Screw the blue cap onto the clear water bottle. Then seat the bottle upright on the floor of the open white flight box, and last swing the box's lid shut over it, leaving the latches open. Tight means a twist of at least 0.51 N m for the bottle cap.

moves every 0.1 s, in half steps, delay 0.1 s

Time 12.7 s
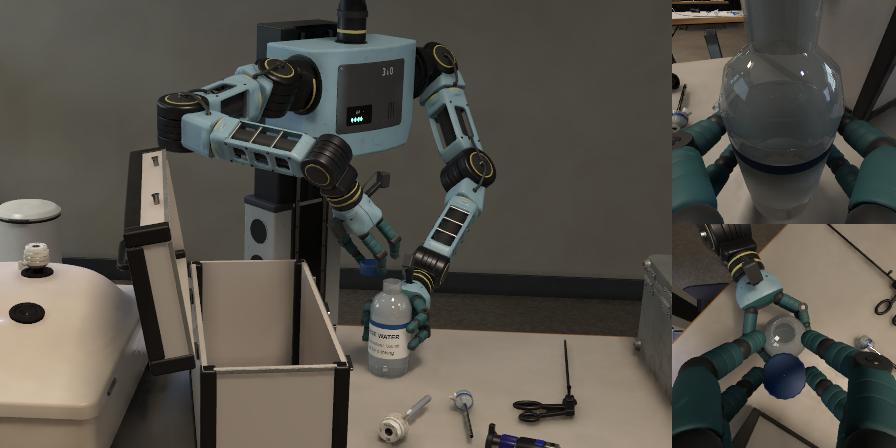C516 R523650711543583535564500423028t519478631i519522631m481525632r481475632e436599734 L530687717462527411408500539068t519540632i519457631m481456631r481541631e575642832

Rr500539480 Lt500464488i500553479m500554480r500447478
L500498504t500465489m500554480
Lr500449479
hold
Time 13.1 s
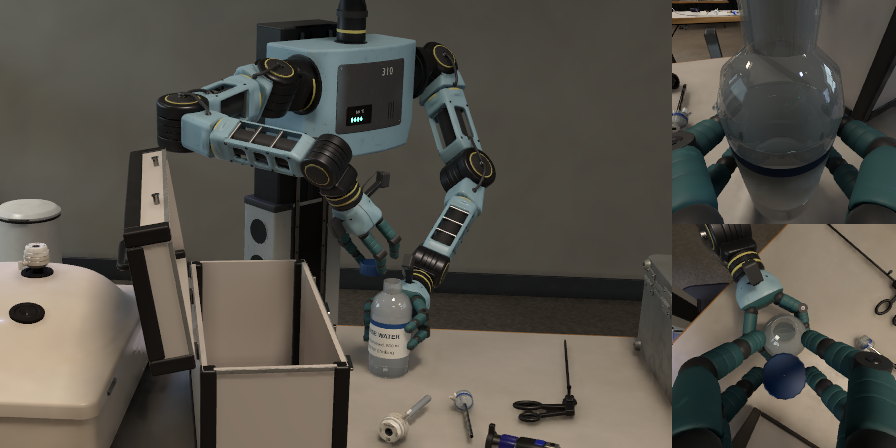C516 R523650711543583535564500423028t519478631i519522631m481525632r481475632e436599734 L530687717462527411408500539062t519537630i519459631m481457631r481539631e575642832

hold
R506500508496500502500
R514504515494500505500
R528508524490500512500
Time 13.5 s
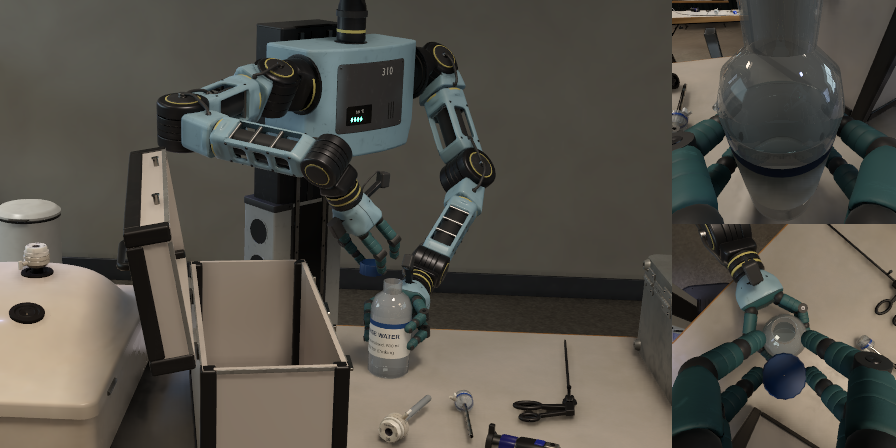C516 R523651711543583535564500423028t519478631i519522631m481525632r481475632e436599734 L530687717462527411408500539062t519537631i519459631m481458631r481539631e575642832

R537512533486500516500
R543512536485500519500
R544512538483500520500
R544512538483500520500e542506481
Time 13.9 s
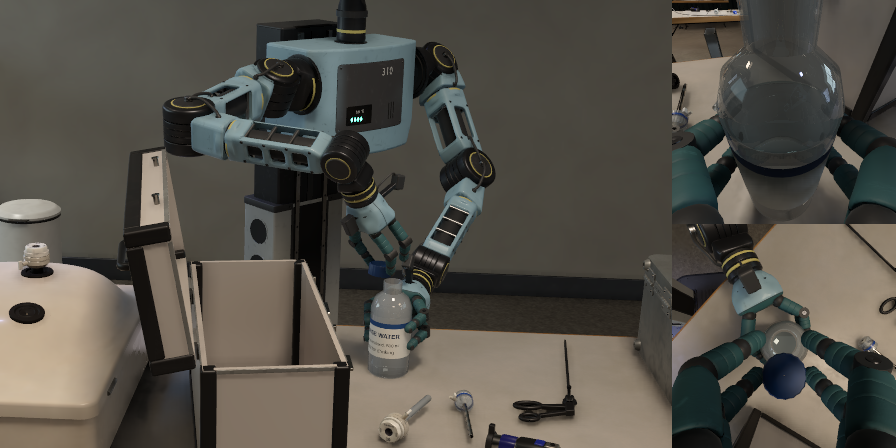C516 R528653715536589529564500423028t519478631i519522631m481525632r481475632e440601733 L530687717463527411408500539062t519537631i519459631m481458631r481539631e575642832

R541514535482500518500
R529514526
R515514517
R504514507499500503500
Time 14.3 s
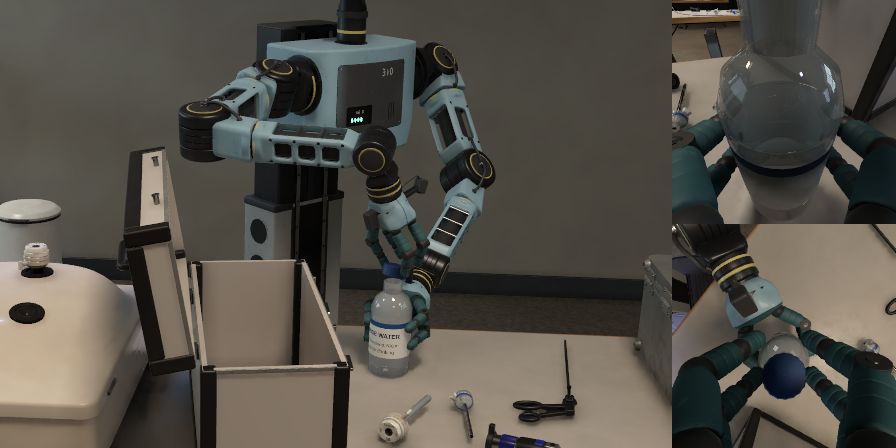C516 R535656721526594521564500423028t519478631i519522631m481525632r481475632e448602729 L530687717463527411408500539062t519537630i519459631m481458631r481539631e575643832

R496512502
R495506498
R491502496
R490500494
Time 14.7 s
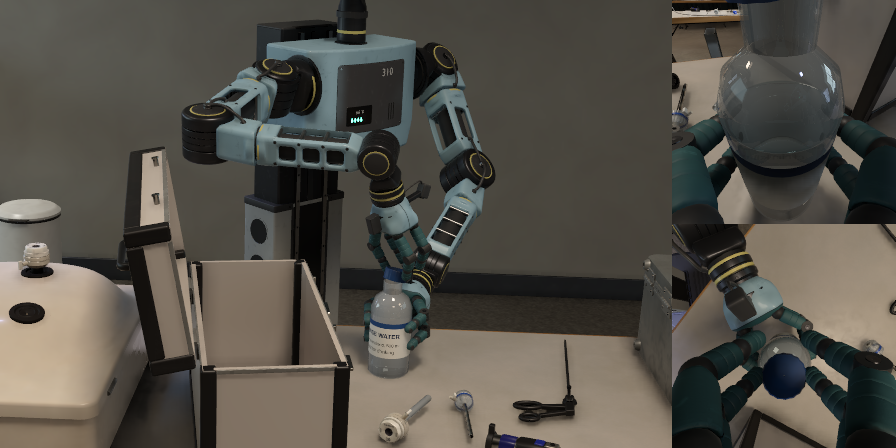C516 R535658721525595521564500423028t519478631i519522631m481525632r481475632e448602729 L530687717463527411408500539062t519537631i519459631m481458631r481539631e575643832

R490500494501500497500
R491500496506500490500
R491498496513500482500
R491498496518500477500
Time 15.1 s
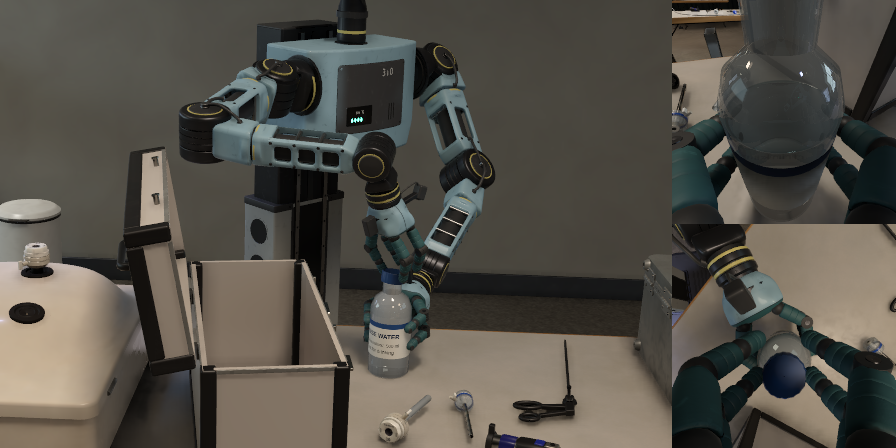C516 R534658720528593523564500423028t519478631i519522631m481525632r481475632e445602730 L530687717463527411408500539062t519537631i519459631m481458631r481539631e575643832

R491500496519500477500
R494502496518500477500
R496506500515500481500
R499508503511500487500
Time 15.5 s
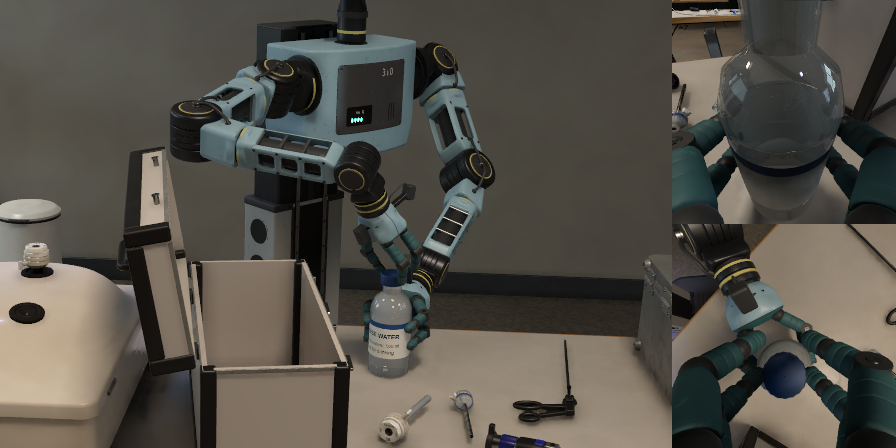C516 R533658719538587531564500423028t519478631i519522631m481525632r481475632e442602732 L530687717463527411408500539062t519537631i519459631m481458631r481539631e575643832

R503510505
R505508504
hold
hold
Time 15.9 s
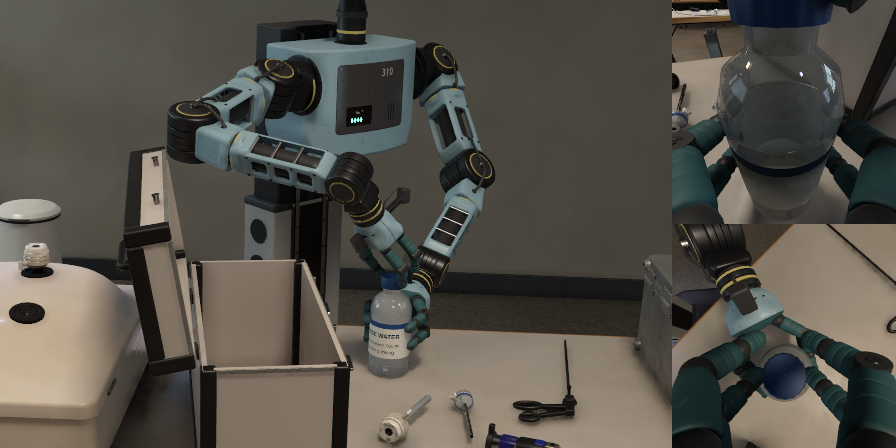C516 R533659719543583536564500423028t519478631i519522631m481525632r481475632e441603732 L530687717463527411408500539062t519537630i519459631m481458631r481539631e575642832

hold
R501498502
hold
hold
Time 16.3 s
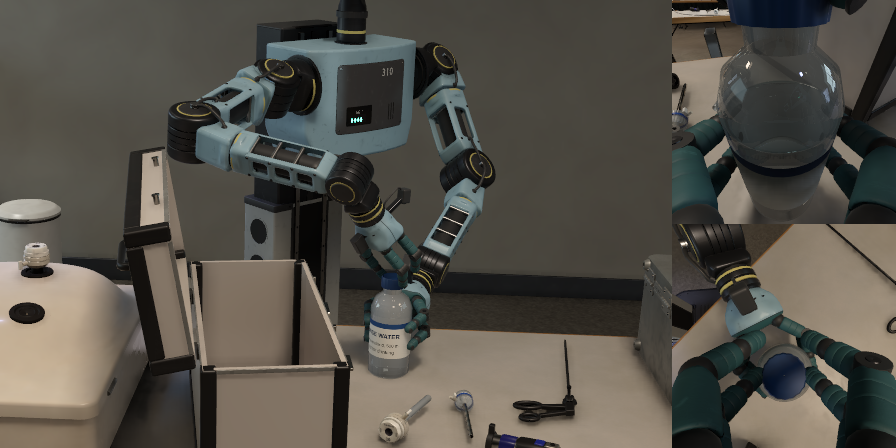C516 R533659719543583536564500423028t519478631i519522631m481525632r481475632e441603732 L530687717462527411408500539062t519537630i519459631m481458631r481539631e575642832

hold
Rt500491500i500510500m500469485r500531485
Rt500484500i500517500m500476489r500524489
Rm500479490r500522490
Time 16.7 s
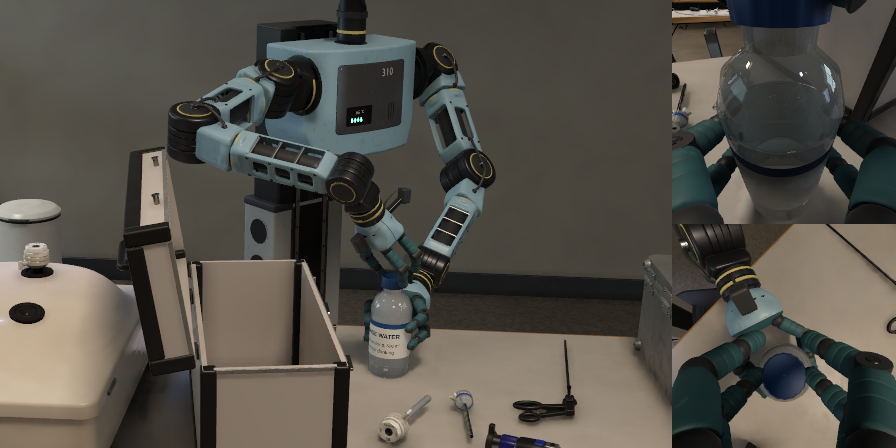C516 R533659719543583536564500423036t519474632i519526631m481525631r481475631e441603732 L530687717462527411408500539062t519537630i519459631m481458631r481539631e575642832

Ri500510500m500481491r500520491
R499498503m500483492r500517492
Rm500485494r500515494
Rm500488495r500513495
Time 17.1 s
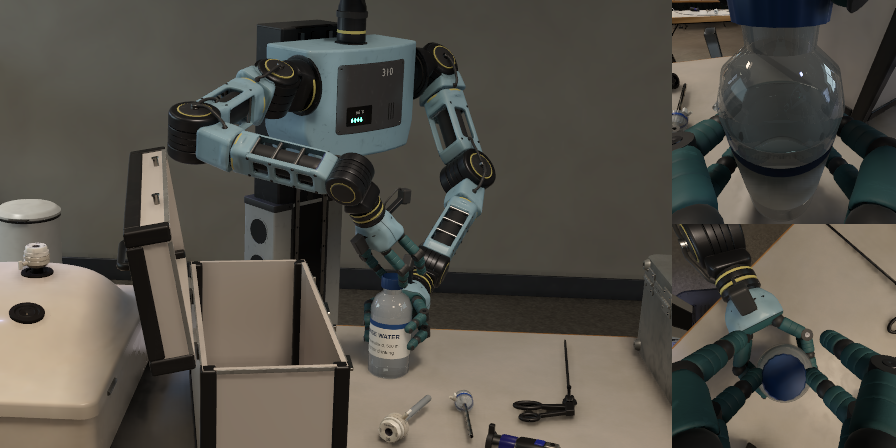C516 R533660719543583536564500423060t519462631i519538631m481525630r481475630e441603732 L530687717462527411408500539062t519537631i519459631m481458631r481539631e575643832

Rm500490496r500511496
Rm500492497r500508497
Rm500494499r500506498
Rm500496500r500504499
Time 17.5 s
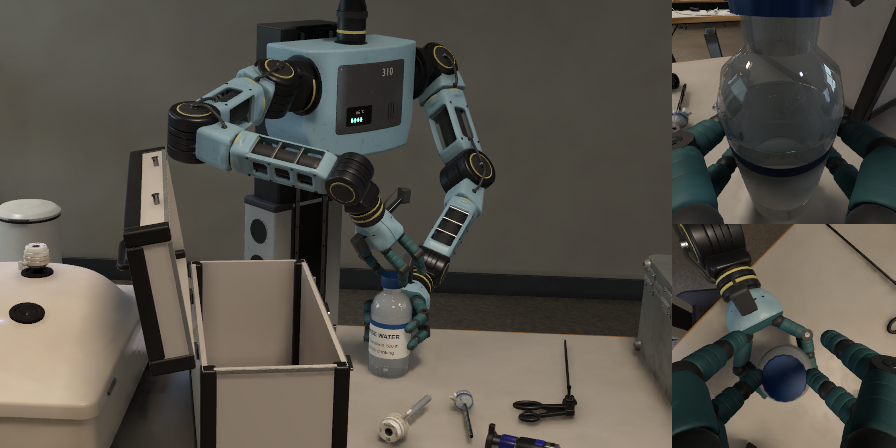C516 R533659719543583536564500423060t519462631i519538631m481526629r481474629e441603732 L530687717462527411408500539062t519537631i519459631m481458631r481539631e575642832

Rm500499501r500501500
Rm500501501r500499501
Rm500503501r500497501
Rm500504501r500495501
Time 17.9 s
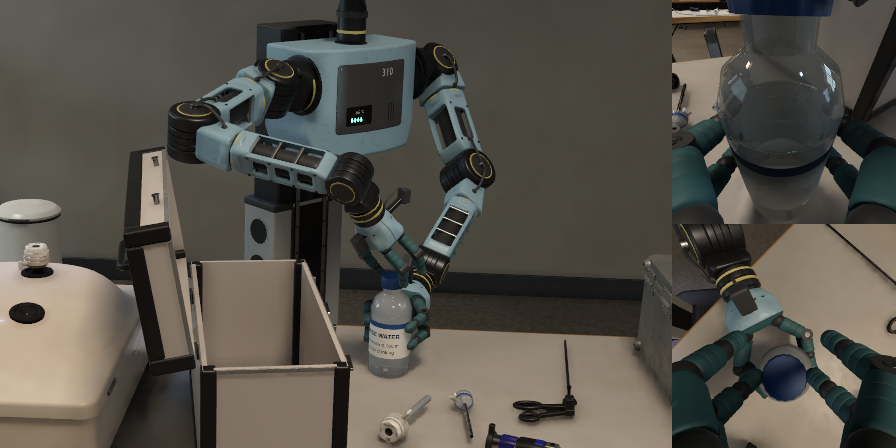C516 R533659719543583536564500423060t519462631i519538631m481528630r481473630e441603732 L530687717462527411408500539062t519537630i519459631m481458631r481539631e575642832

Rm500507501r500493501
Rm500509501r500491501
Rr500492501
Rm500505500
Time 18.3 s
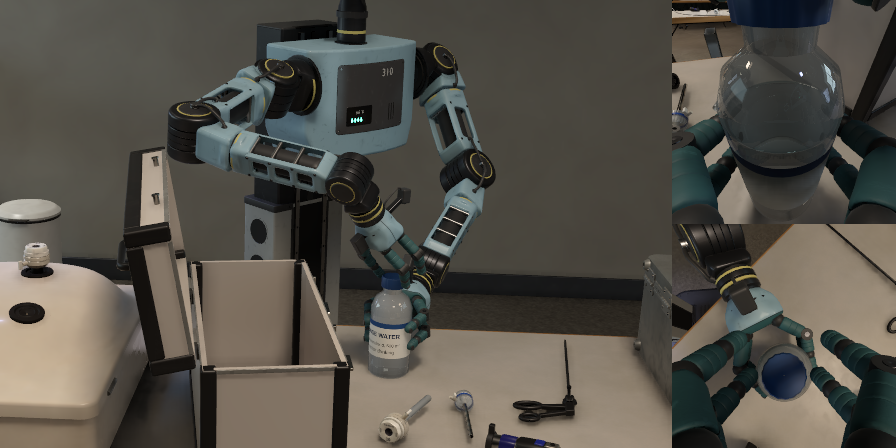C516 R533659719543583536564500423060t519462631i519538631m481533631r481467631e441603732 L530687717462527411408500539062t519537630i519459631m481458631r481539631e575643832

hold
R500500504498498501500
R500500504494496505500
R500502504489492513500
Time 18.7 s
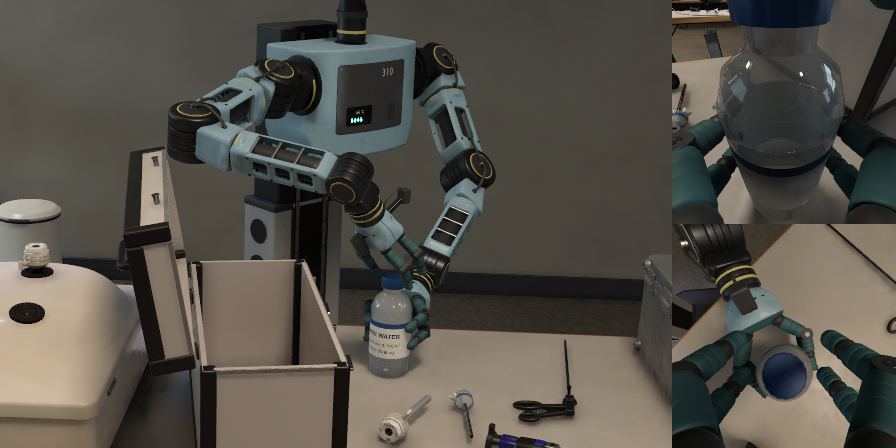C516 R533660720542584535565500424060t519462631i519538631m481538631r481462631e441603732 L530687717462527411408500539062t519537630i519459631m481458631r481539631e575643832

R499504503479486524500
R499504503469480532500
R497504499463474537500 Lt500467491
R497504499458472537500
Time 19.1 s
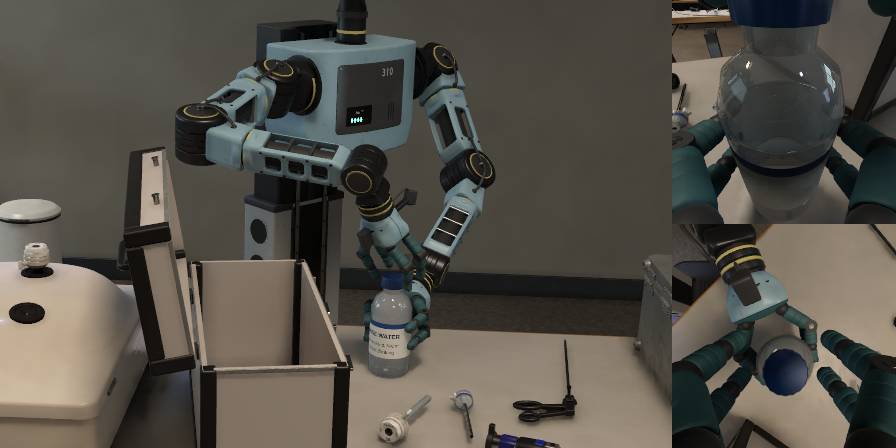C516 R533661719528592528571500429060t519462631i519538631m481538631r481462631e445603731 L530687717463527411408500539062t519537631i519459631m481458631r481539631e575643832

R496504497457472538500
R496504497457474534500
R497502499466480526500
R497502499475486517500
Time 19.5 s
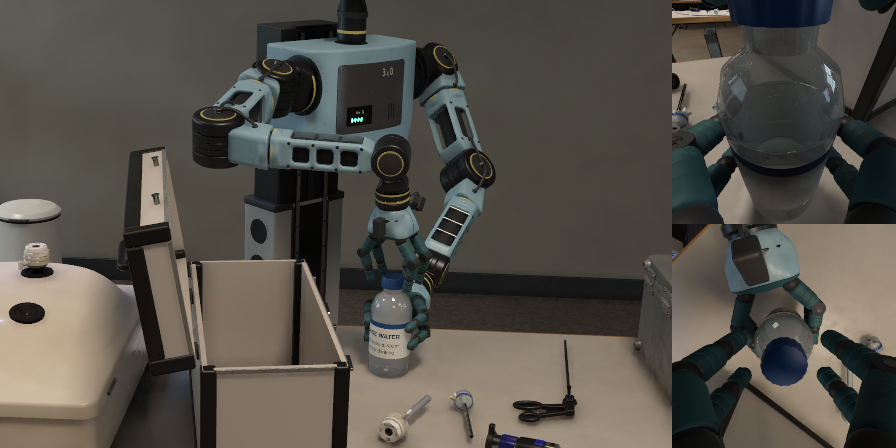C516 R531662718504600505582500442060t519462631i519538631m481538631r481462631e454604728 L530687717462527411408500539062t519537631i519459631m481458631r481539631e575643832

hold
hold
hold
hold
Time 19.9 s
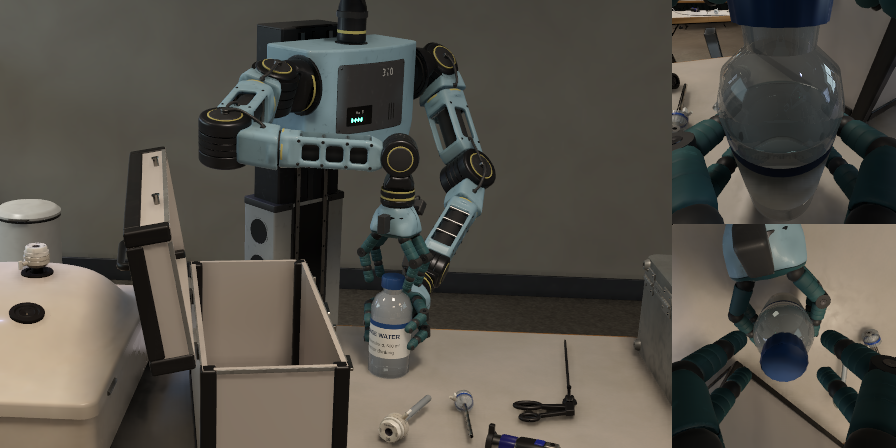C516 R531662718500600500584500445060t519462631i519538631m481538631r481462631e455604727 L530687717463527411408500539062t519537631i519459631m481458631r481539631e575643832

hold
hold
R502498504
R500500504
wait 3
Rt500503500i500496500m500496500r500503500
Rt500505500i500495500m500495500r500505500
Rm500495500
Rt500505500i500495500m500495500r500505500
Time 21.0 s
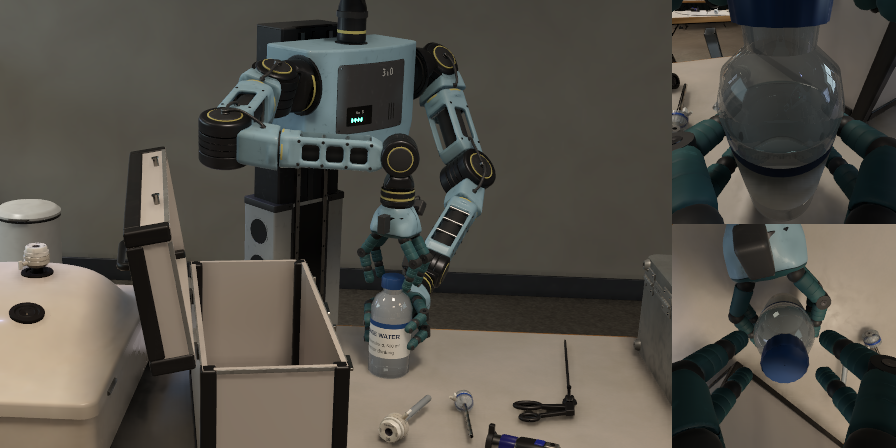C516 R531662718500600500583500445054t519465631i519535631m481535631r481464631e455604727 L530687717462527411408500539062t519537631i519459631m481458631r481539631e575643832

Rt500505500i500495500m500495500r500505500
Rt500505500i500495500m500495500r500505500
Rt500506500i500495500m500495500r500505500
Rt500506500i500495500m500495500r500505500
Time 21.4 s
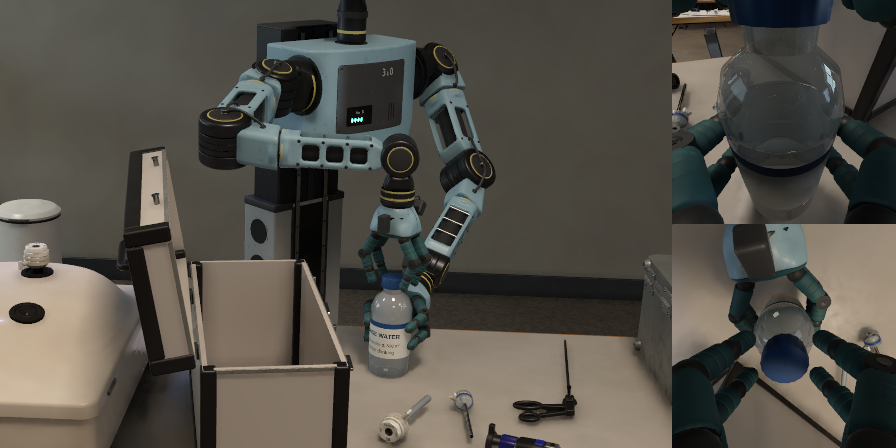C516 R531662718500600500583500445045t519470631i519531631m481531631r481469631e455604727 L530687717463527411408500539062t519537631i519459631m481458631r481539631e575643832

Rt500506500i500495500m500495500r500505500
Rt500506500i500495500m500495500r500505500
Rt500506500i500495500m500495500r500506500
Rt500506500i500495500m500495500r500506500
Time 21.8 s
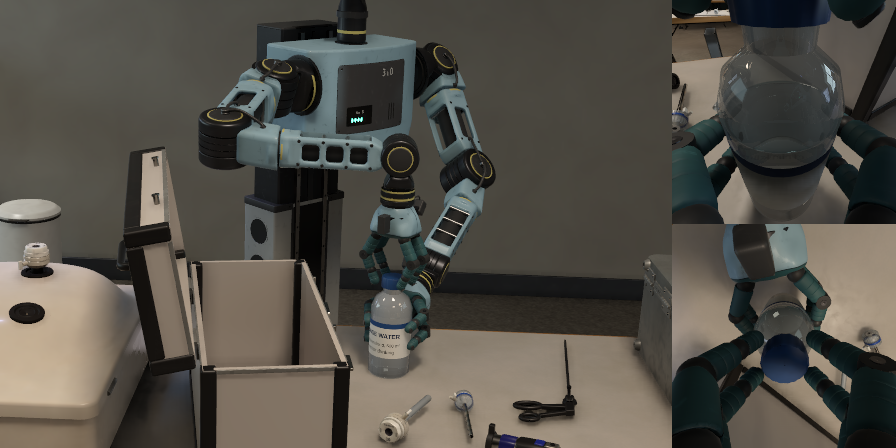C516 R531662718500600500583500445033t519477631i519526631m481525631r481474631e455604727 L530687717463527411408500539062t519537631i519459631m481458631r481539631e575643832

Rt500506500i500495500m500495500r500506500
Rt500506500i500495500m500495500r500506500
Rt500501500i500495500m500499500r500506500
Rt500505498i500495498m500494498r500506498
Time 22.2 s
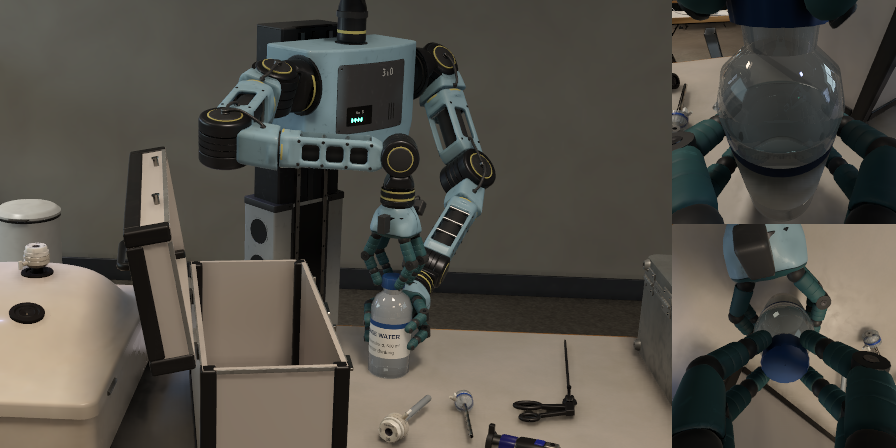C516 R531662718500600500583500445022t519483632i519521631m481522631r481480631e455604727 L530687717463527411408500539062t519537631i519459631m481458631r481539631e575643832

R501500502t500517492i500476489m500474489r500524489
Rt500528484i500461476m500459475r500539475
Rt500531481i500456469m500454468r500544468
R501500502i500458470 Li501552480m501554480r501449479
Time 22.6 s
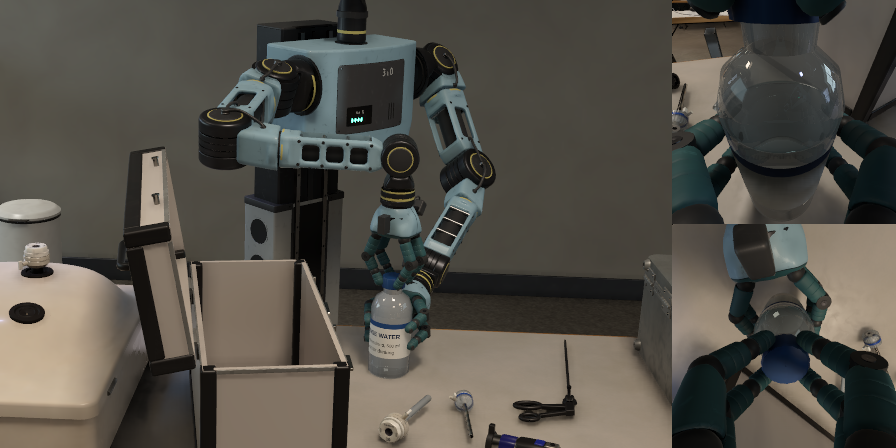C516 R531662718500600500583500445015t519486630i519517630m481519631r481483631e455604727 L530687717463527411408500539062t519537631i519459631m481458631r481539631e575642832

Rt499528484i500459472 Li501552480m501554480r501449479
Rt498527484i500460471m500456469 Li501552480m501554480r501449479
Li501552480m501554480r501449479
R499500503 Li501552480m501554480r501449479
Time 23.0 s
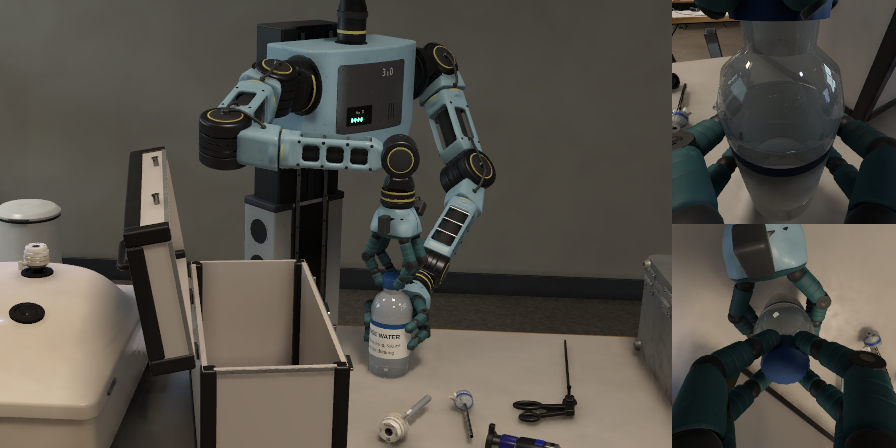C516 R531663718500600500584500445010t521489628i519516630m481519631r481483631e455604727 L530687717462527411408500539062t519537631i519459631m481458631r481539631e575642832

Li501552480m501554480r501449479
Li501552480m501553480r501449479
R502500504 Li501552480m501553480r501449479
Li501552480m501553480r501449479
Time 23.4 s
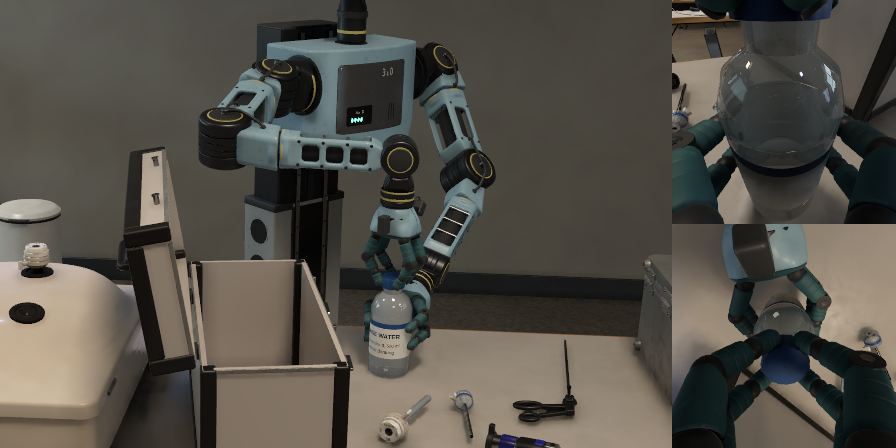C516 R531663718500600500583499445010t521489628i519516629m481519631r481483631e455604727 L530687717462527411408500539062t519537631i519459631m481458631r481539631e575642832

R502500504501502502500 Li501552479m501554479r501449478
R501500502500536500500 Li501552479m501554479r501449478
R501502502500580500500 Li501552479m501554479r501449478
R499500503500618500500 Li501552479m501554479r501449479
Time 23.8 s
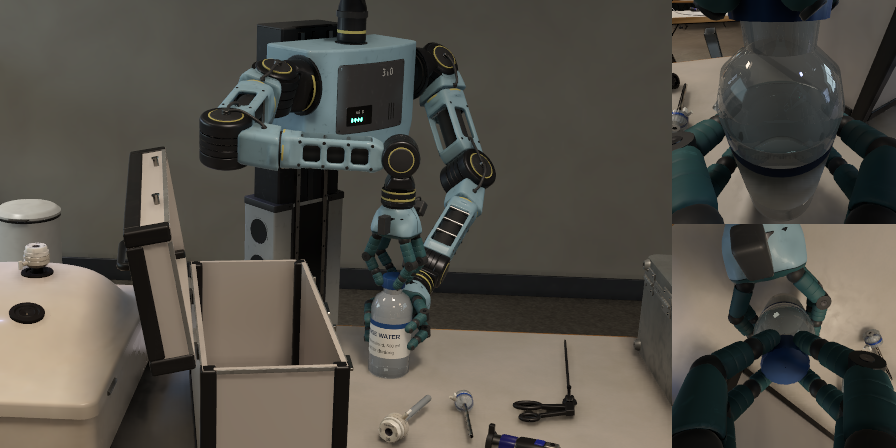C516 R531663718500600500581500442010t521489628i519515629m481519631r481483631e456604727 L530687717462527411408500539062t519537631i519459631m481457631r481539631e575642832

R499500503500636500500 Li501552479m501554479r501449479
R501500502500640500500 Li501552479m501554479r501449479
R499500503499642498500 Li501552479m501553479r501449478
R499500503499642498500 Li501552479m501553479r501449478
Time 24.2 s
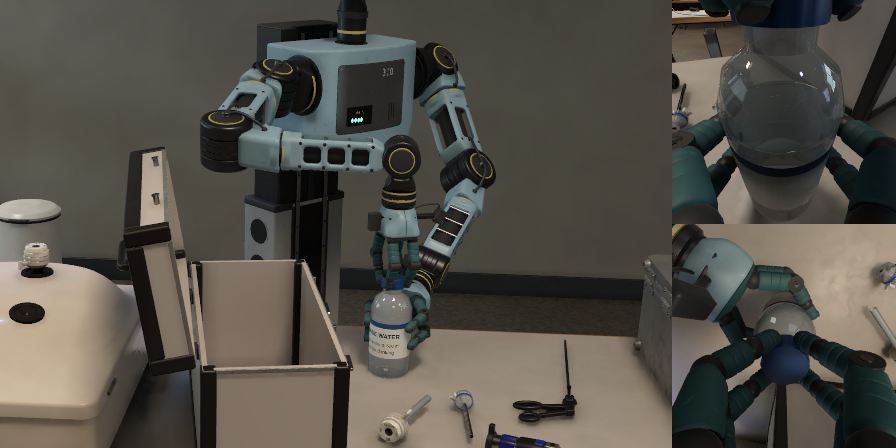C516 R531663718499600499523500403009t521490628i519515629m481518630r481483631e456605727 L530687717462527411408500539062t519537631i519459631m481458631r481539631e575643832

R499500503499642498500 Li501552479m501553479r501449478
R499500503501640497500 Li501552480m501553480r501449479
R499500503501640497500 Li501552480m501553480r501449479
R500500504499640498500 Li501552479m501553479r501449478
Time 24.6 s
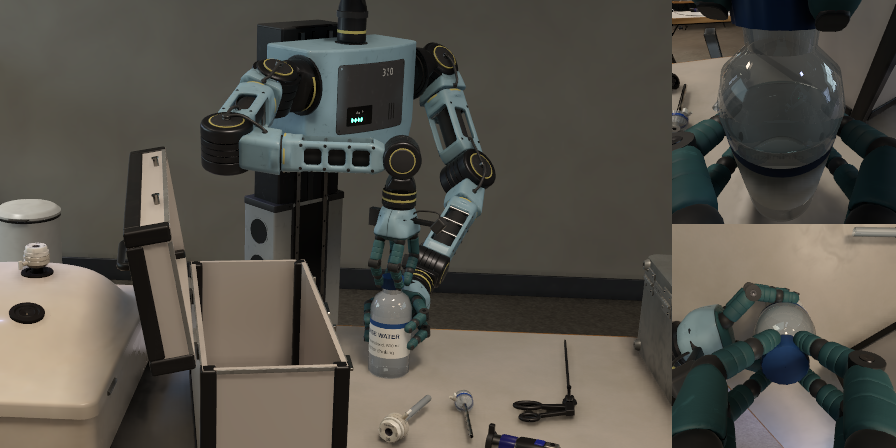C516 R531663718499600500445499417009t521490628i519515629m481518630r481483631e456606728 L530687717462527411408501539062t519537631i519459631m481458631r481539631e575643832

R500502504499642498500 Li501552479m501553479r501449478
R500502504497642499500 Li501552479m501553479r501449478
R499502503499642498500 Li501552479m501553479r501449478
R501504502497642499500 Li501552479m501553479r501449478
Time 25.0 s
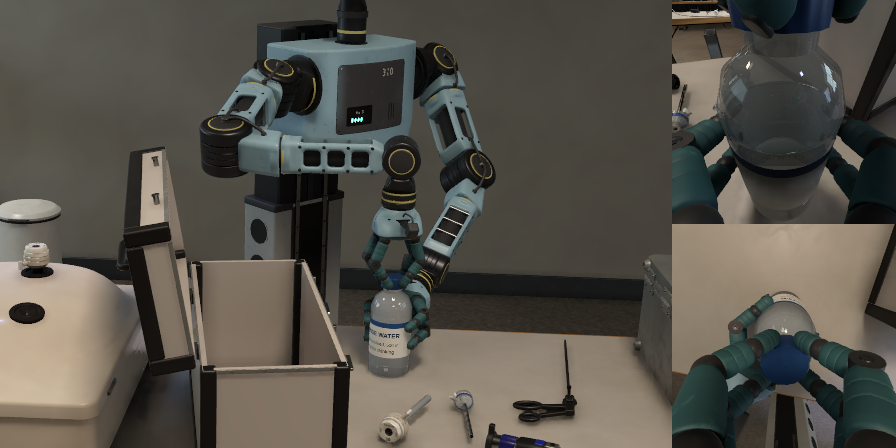C516 R531663718499600500401499483009t521490628i519515629m481518630r481483631e456608728 L530687717462527411408501539061t519537631i519459631m481458631r481539631e575643832

R499502503499640498500 Li501552479m501553479r501449478
R500502504497640499500 Li501552479m501553479r501449478
R500502504497640499500 Li502552479m502553479r501449478
R501502502498642501500 Lt499467491i502552479m502553479r502449478
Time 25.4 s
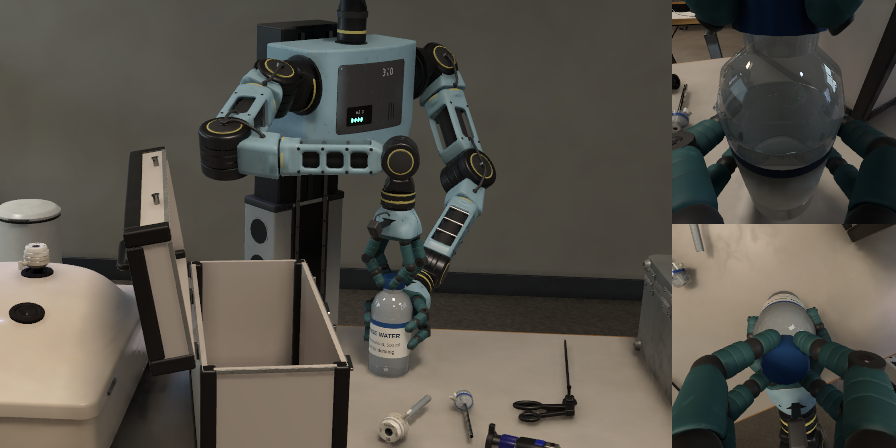C516 R531663718500600500426500568009t521490628i519515629m481518630r481483631e455609728 L530687717462527411408500539061t519537631i519459631m481458631r481539631e575643832

R501502502500642500500 Li502552479m502553479r502449478
R501502502500642500500 Li502552479m502553479r502449478
R501502502498642501500 Li502552479m502553479r502449478
R502502504498640501500 Li502552479m502553479r502449478
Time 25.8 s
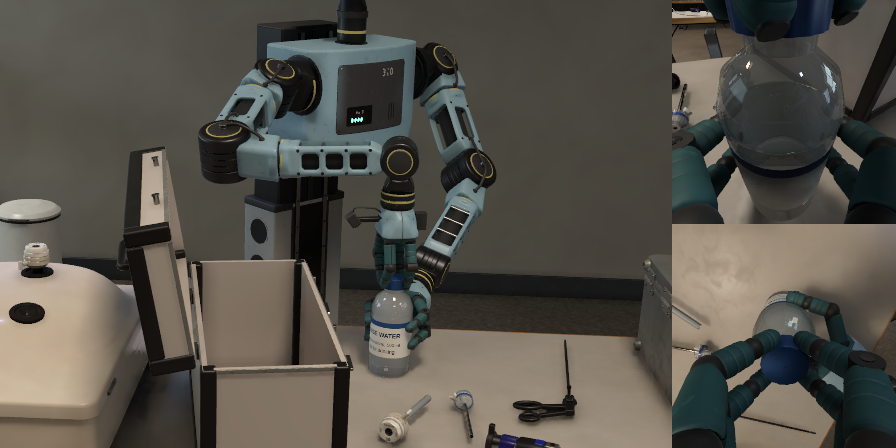C516 R531663718500600500489500599009t521490628i519515629m481518630r481483631e455610729 L531687717462527411408500539061t518537631i519459631m481458631r481539631e575642832

R502502504498640501500 Li502552479m502553479r502449478
R501502502500640500500 Li502552479m502553479r501449478
R501500502500638500500 Li501552479m501553479r501449478
R501500502500606500500 Li501552479m501553479r501449478
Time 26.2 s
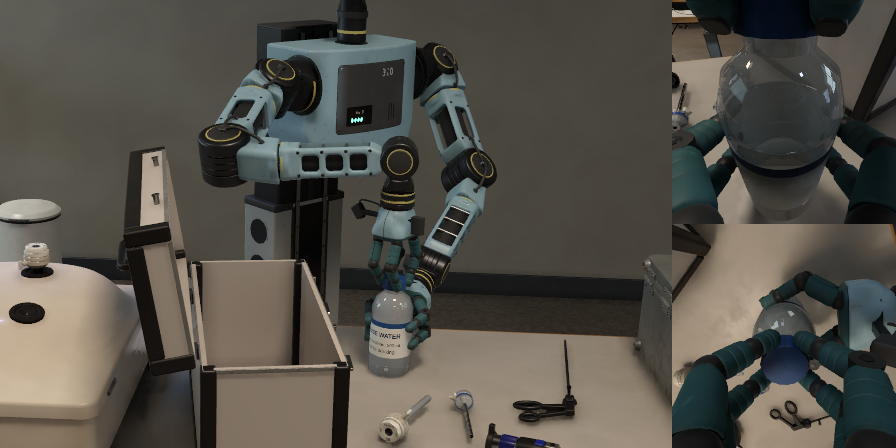C516 R531663718500600499564500577009t521490628i519515629m481518630r481483631e455612729 L531687717462527411408499539062t518537631i519459631m481458631r481539631e575642832

R502500504501562502500 Li501552479m501553479r501449478
Li501552479m501553479r501449478
Li501552479m501553479r501449478
R501500502 Li501552479m501553479r501449478
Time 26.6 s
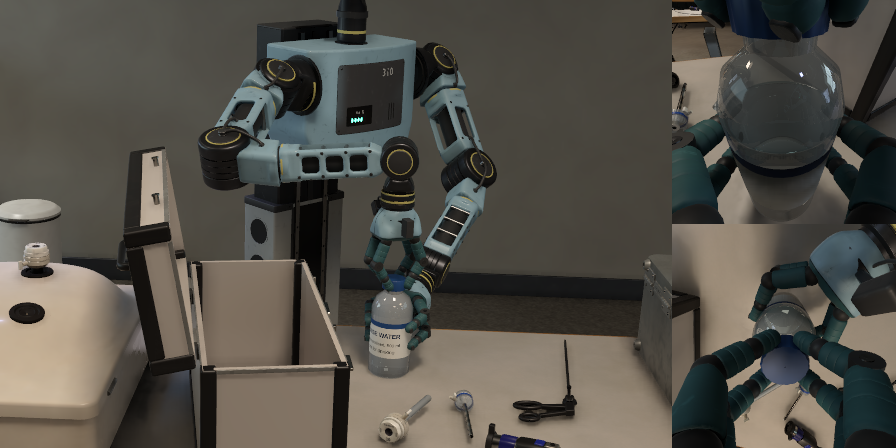C516 R531663718500600499592500539009t521490628i519515629m481518630r481483631e456613730 L531687717462527412408499539062t518537631i519459631m481458631r481539631e575642832

Li501552479m501553479r501449478
R499498503500500500500t498523486i500462474m500458472r500541471 Li501552479m501553479r501449478
Rt499511494i500475487m500472485r500528485 Li501552479m501553479r501449478
Rt499493501i500499499m500495498r500504498 Li501552479m501553479r501449478
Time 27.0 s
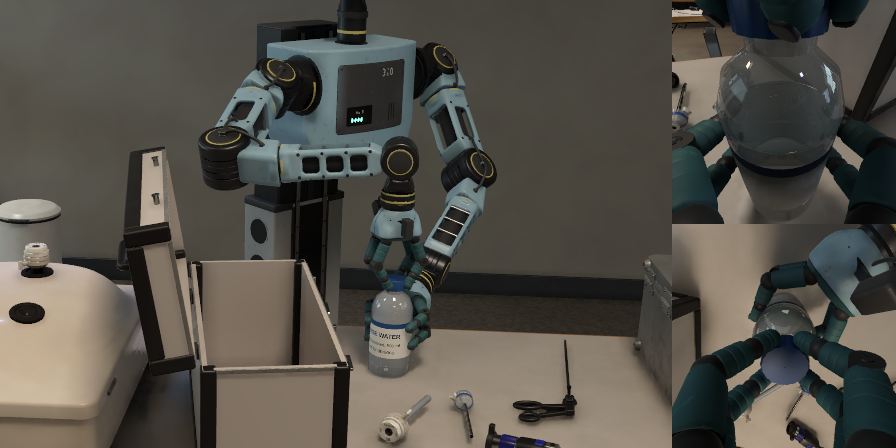C516 R531663718500600499592500538009t521490628i519515629m481518630r481483631e456613730 L530687717462527412408499539062t518537631i519459631m481458631r481539631e575642832

Rt499484503i500511502m500508501r500491501 Li501552479m501553479r501449478
Rt499484503i500513502m500510501r500490501 Li501552480m501553480r501449479
Rt498485502i500513502m500511501r500491500 Li501552479m501553479r501449478
Rt498494500i500507500m500506500r500495500 Li501552479m501553479r501449478
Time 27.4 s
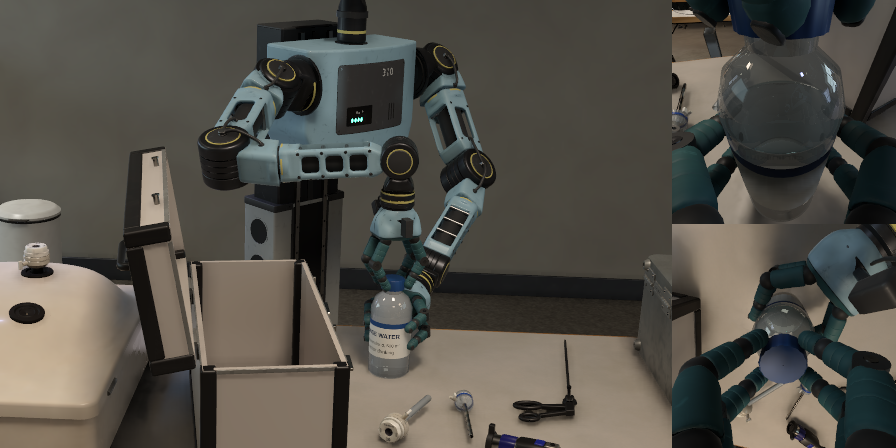C516 R531663718500600499592500538029t520477631i519522631m481523631r481477631e456613730 L530687717462527411408500539062t518537631i519459631m481458631r481539631e575642832

Rt499500500i500502500m500502500r500499500 Li501552479m501553479r501449478
R501500502500480500500i500499500m500499500r500501500 Li501552479m501553479r501449478
R501500502500436500500t500502500 Li501552479m501553479r501449478
R501500502501392502500 Li501552479m501553479r501449478
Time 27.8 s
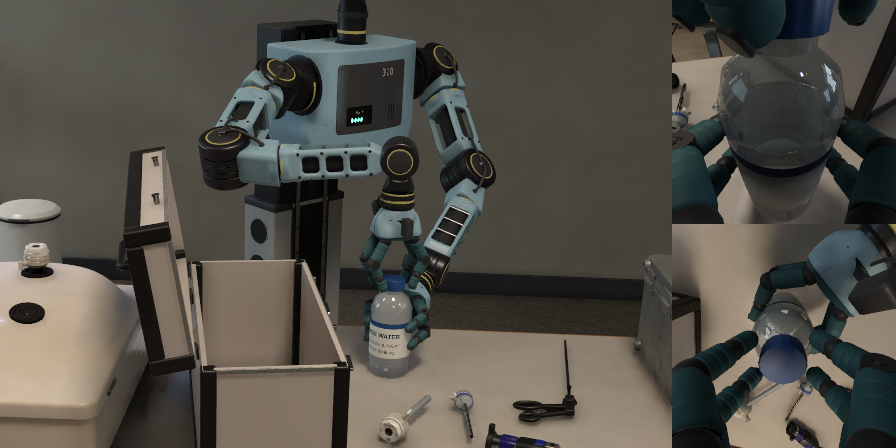C516 R531664718500600499590500544040t519472631i519528631m481528631r481472631e456613729 L530687717462527411408500539062t518537631i519459631m481458631r481539631e575642832

R501498502501364502500 Li501552479m501553479r501449478
R501498502500354500500 Li501552479m501553479r501449478
R500498504500352500500 Li501552479m501553479r501449478
R499498503500352500500
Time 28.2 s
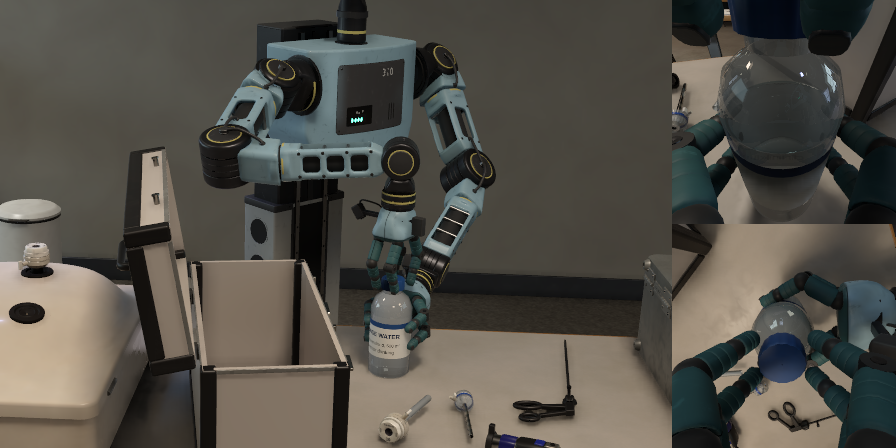C516 R531664718500600500545500589039t518473631i519527631m481527631r481473631e456612729 L530687717462527411408500539062t518537631i519459631m481458631r481539631e575642832

R499498503500352500500
R501498502500350500500
R501498502500350500500
R499498503498350501500
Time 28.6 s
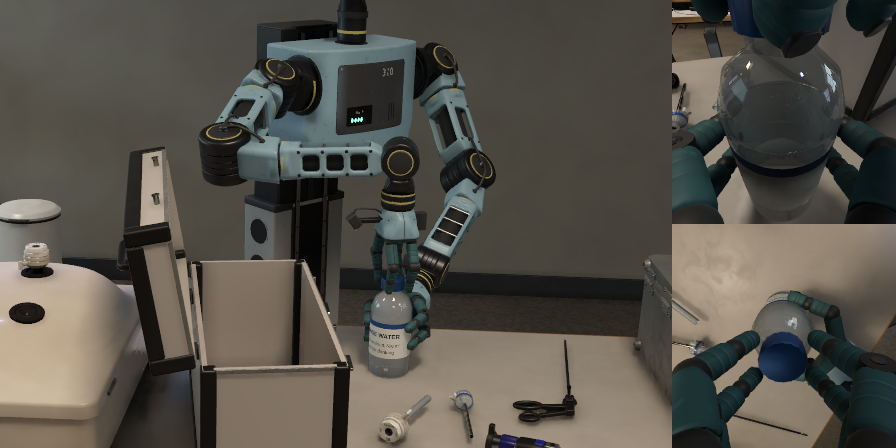C516 R531664718500600500462500593039t518473631i519527631m481527631r481473631e456611729 L530687717462527411408500539062t518537631i519459631m481458631r481539631e575643832

R499498503498352501500
R499498503500352500500
R499498503500352500500
R499498503500350500500
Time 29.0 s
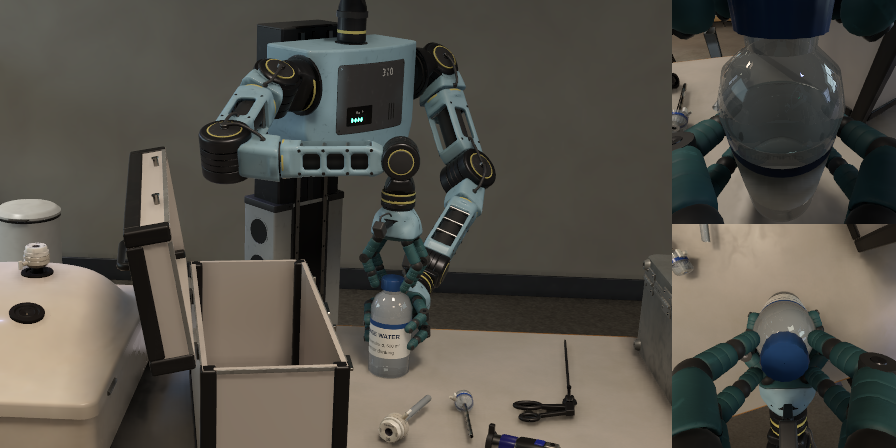C516 R531663718500600500402500521039t518473631i519527631m481527631r481473631e456610729 L530687717462527411408500539062t518537631i519459631m481458631r481539631e575643832

R499498503500350500500
R501496502500350500500
R501498502500352500500e501488497
R501498502500352500500
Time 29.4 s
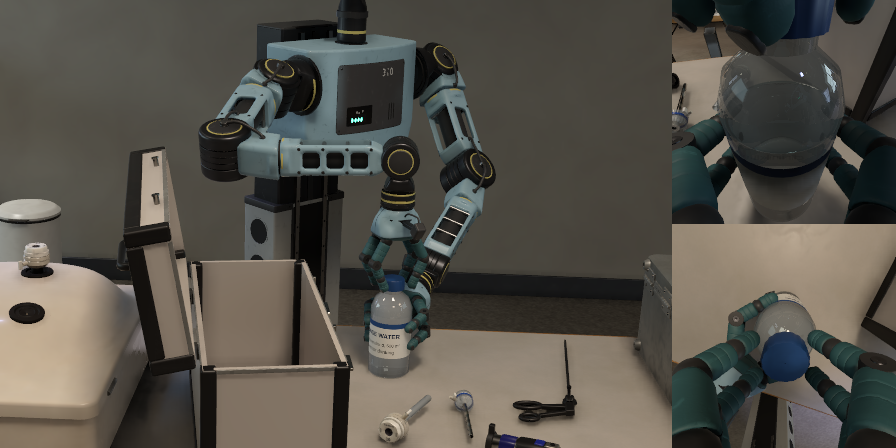C516 R531663718500600500414500448039t518473631i519527631m481527631r481473631e456609728 L530687717462527411408500539062t518537631i519459631m481458631r481539631e575643832

R501498502500352500500
R499498503500350500500
R499498503500350500500
R499498503500350500500
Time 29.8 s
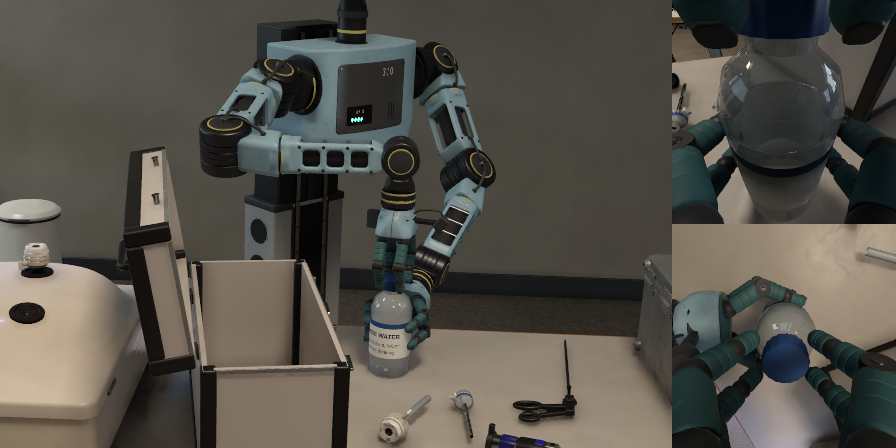C516 R531663718500600500494500400039t518473631i519527631m481527631r481473631e455607728 L530687717462527411408500539062t518537631i519459631m481458631r481539631e575642832

R502498504500350500500
R502498504501368502500
R501498502501414502500
R499498503500458500500
